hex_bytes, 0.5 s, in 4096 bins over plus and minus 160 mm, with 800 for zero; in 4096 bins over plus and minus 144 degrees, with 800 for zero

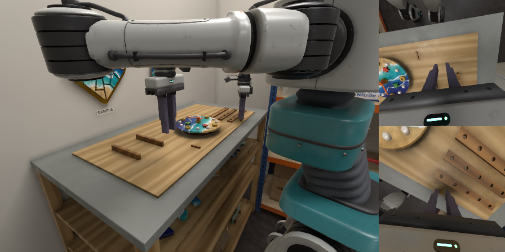R 272 298 944, 0 100 0, 18 0 98, 24. L -73 213 565, 0 100 0, -55 0 -83, 25. Base. Camera 334, -1 35 94, 100 2 0

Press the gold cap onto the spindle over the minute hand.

7FF802899807802800FFF7FF7FA807800800800CE3800800800
